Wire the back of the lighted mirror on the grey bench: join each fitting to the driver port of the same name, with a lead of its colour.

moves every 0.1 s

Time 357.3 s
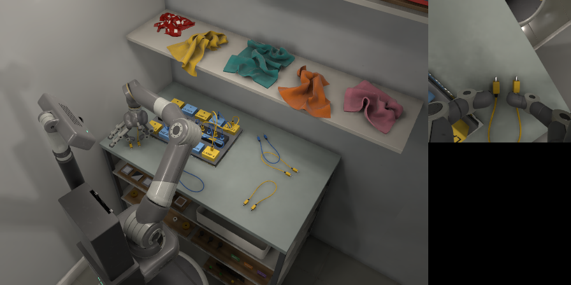C548 R410836560493599486405489471020t500477658i530625657m500521660r470624657e476755492

hold
R500499500
R500501500
R500506501
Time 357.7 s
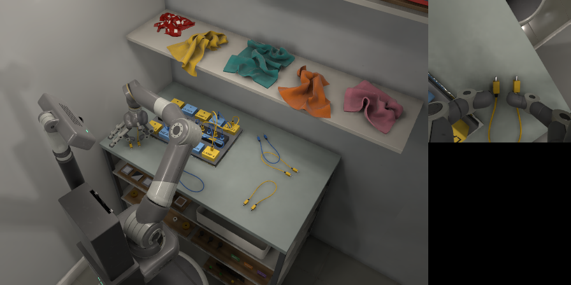C548 R410836560492599486405489472020t500477658i530625657m500521660r470624657e476755492

R500512501
R501515501
R503515501
R507510500501499500500
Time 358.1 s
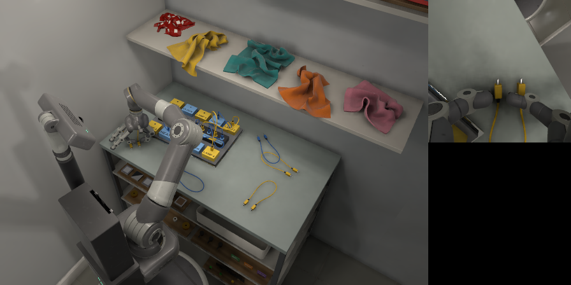C548 R411842560492599486405489472020t500477658i530625657m500521660r470624657e477757493

R510505500e508504498
R511501500501499499500
R510501501501499498500
R508502501501499495500
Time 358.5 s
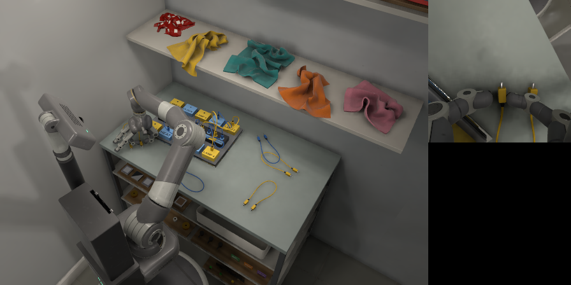C548 R415843560494599488405490470020t500477658i530625657m500520660r470624657e479758492

R507503500502500493500
R504502500
hold
hold
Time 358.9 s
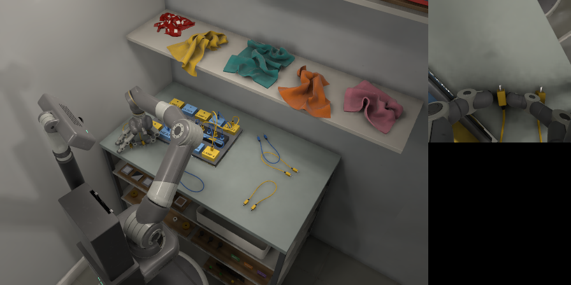C548 R417844560500599489405497470020t500478658i530625657m500520660r470624657e477756492

hold
hold
R498501501500498500500t500505500m500496500
R496501502500496500500m500495500
R496502502t500505500
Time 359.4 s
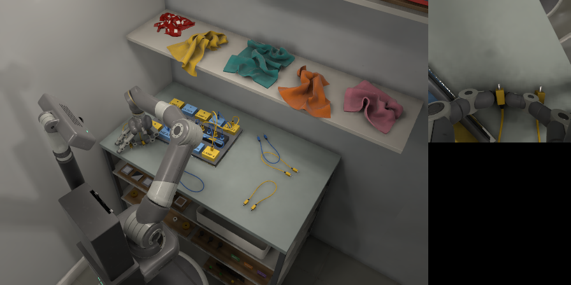C548 R417844561501599489405497468016t500480658i530625657m500519660r470624657e476756492

Rt500503500m500495500
Rt500498500m500500501
Rt500502498i500497503m500492496r500497503
Rt500508495i500493506m500485491r500494505
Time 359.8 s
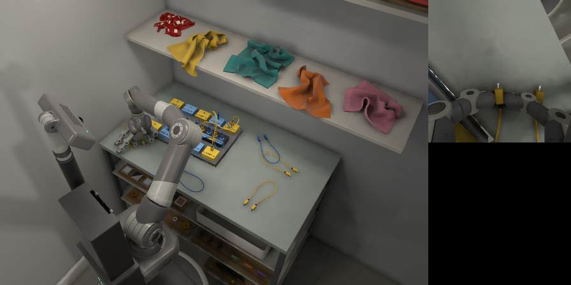C548 R416844561501599490406497466010t500482657i530624657m500515660r470624657e476756493

Rt500512493i500493506m500480487r500493506
Ri500492506m500482489r500492506
Rt500513494i500492506m500481489r500492506
Ri500492506r500492506
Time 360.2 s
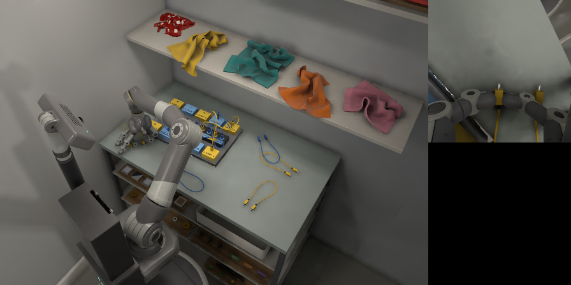C548 R416845561500599489406497466007t500483656i530615665m500513658r470619661e476757493

R501501500500500499500i500492505r500492506
Ri500492505
R501501500i500492505r500492506
R501498499500500499500i500492505
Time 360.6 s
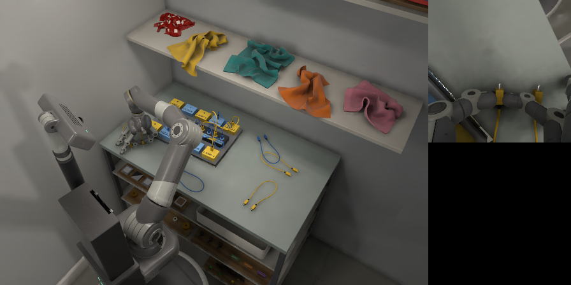C548 R415844561500599489406496466006t500484656i530608669m500513659r470616664e476757493

R501494498
R501488495500503500500i500493504r500492505
R502483493500508501500i500495503r500492505
R507480490501516501500i500496502r500492505
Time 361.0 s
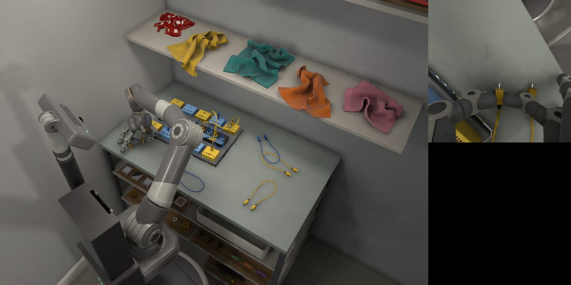C548 R416838559498599489403495475006t500484656i530600674m500513659r470607670e477754490

R511479488502524501500r500492505e513486476
R514478486503531501500r500492505e514484471
R516478485502535500500i500498500r500494503e511480467
R517478485502536500500e507478465
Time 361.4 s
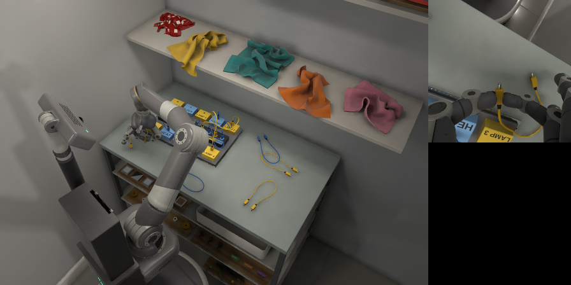C548 R423829553494600496403495523006t500484656i530597675m500513659r470598675e482746477

R519479485503535499500i500497501e504478461
R525480482505532498500r500498501
R529481480506529497500e503480451
R532483479507526496500e511490456
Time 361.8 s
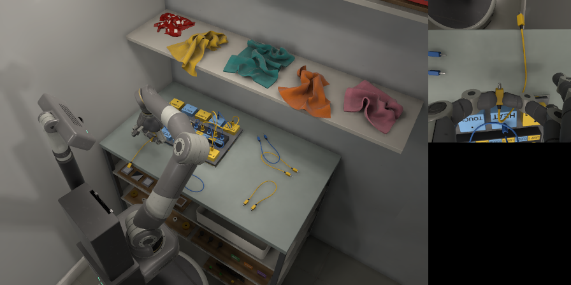C548 R434820544498600508425493565006t500484656i530595676m500513659r470596676e483736457

R533485480507524494500e518498461
R535485484508525492500e511498467
R535488494508527490500e492489475
R532493506507528488500e478485491
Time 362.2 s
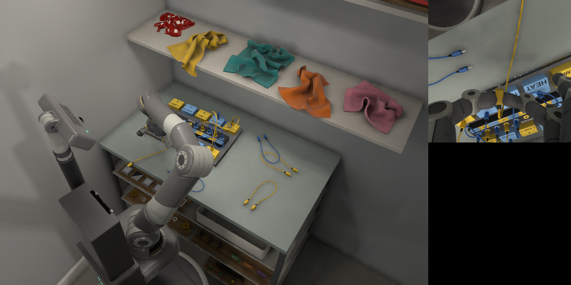C548 R450814540515597518455491589006t500484656i530595676m500513659r470595676e486734441

R525498517506527487500e469485510
R521500523505525487500
R517501522503521488500
R514501520502516490500e469493525
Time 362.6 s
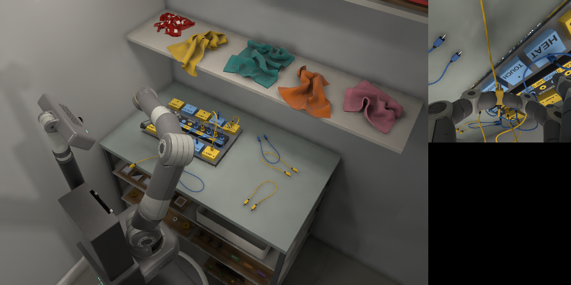C548 R459815548538592513488491599006t500484656i530595676m500513659r470595676e472728449

R512501519502514490500e478499526
R511500518502513490500
R511502519501513491500
R510504522500512491500
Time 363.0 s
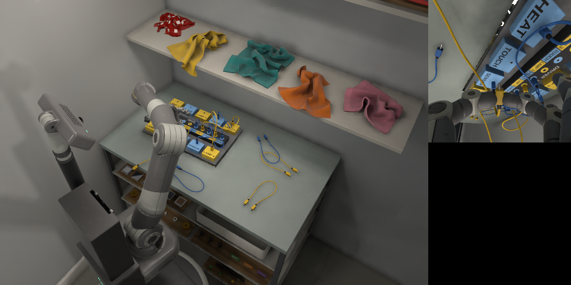C548 R464815555550586506505490599006t500484656i530595676m500513659r470595676e465730462

R509506525499511490500
R508506525499511489500
R509507527499512488500
R510508531498512488500
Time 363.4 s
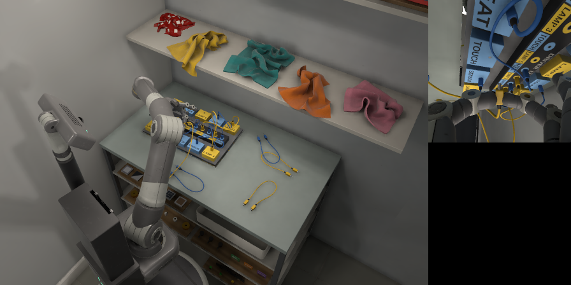C548 R469817566563577493522490597006t500484656i530595676m500513659r470595676e461739481

R510509534497512487500
R511512533497512487500
R511516532496512487500
R511517525496510490500
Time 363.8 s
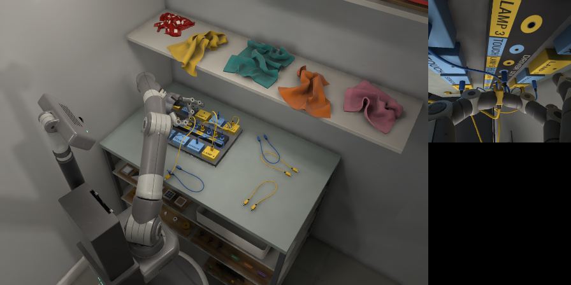C548 R475823581574562473541490591006t500484656i530595676m500513659r470595676e448757503

R508515514498505494500
R506509505499501496500
R503504501500500498500
hold
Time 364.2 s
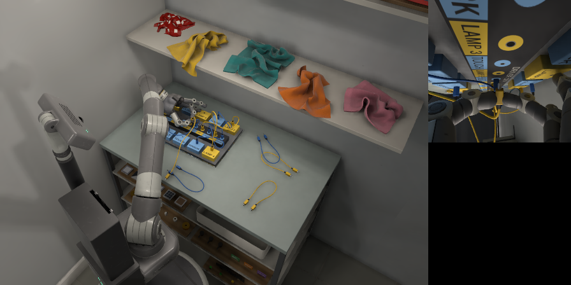C548 R477827584576558470544489589006t500484656i530595676m500513659r470595676e444765510

hold
hold
hold
Ri500513493r500513493
hold
